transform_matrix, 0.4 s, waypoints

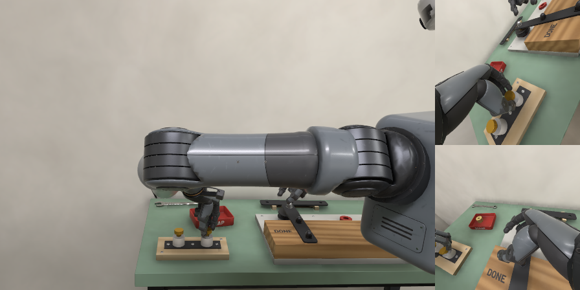R 506 -40 143, 18 66 -73, 91 -40 -13, 27, tips 17 17 123, 26 76 125, 6 44 75, -13 40 67. L 554 207 74, 2 1 -100, -58 81 0, 23, tips 17 -27 123, 25 -67 125, 6 -66 125, -13 -40 67. Base. Camera -294 729 571, 82 -52 -25, -53 -85 5
right matrix: 0.380 0.907 0.181 0.506 0.639 -0.398 0.658 -0.040 0.669 -0.134 -0.731 0.143; gripper: 0.027; thumb: 0.017 0.017 0.123; index: 0.026 0.076 0.125; middle: 0.006 0.044 0.075; ring: -0.013 0.040 0.067
left matrix: -0.813 -0.582 0.019 0.554 -0.582 0.813 0.009 0.207 -0.021 -0.003 -1.000 0.074; gripper: 0.023; thumb: 0.017 -0.027 0.123; index: 0.025 -0.067 0.125; middle: 0.006 -0.066 0.125; ring: -0.013 -0.040 0.067
base: 0.000 0.000 0.000

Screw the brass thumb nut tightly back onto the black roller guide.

right matrix: 0.374 0.908 0.188 0.506 0.642 -0.400 0.654 -0.040 0.669 -0.124 -0.733 0.142; middle: 0.006 0.044 0.074; ring: -0.013 0.040 0.065
left matrix: -0.824 -0.566 0.020 0.553 -0.566 0.824 0.006 0.205 -0.020 -0.007 -1.000 0.074; gripper: 0.017; thumb: 0.018 -0.039 0.121; index: 0.025 -0.065 0.124; middle: 0.006 -0.061 0.123; ring: -0.013 -0.041 0.066
base: 0.000 0.000 0.001
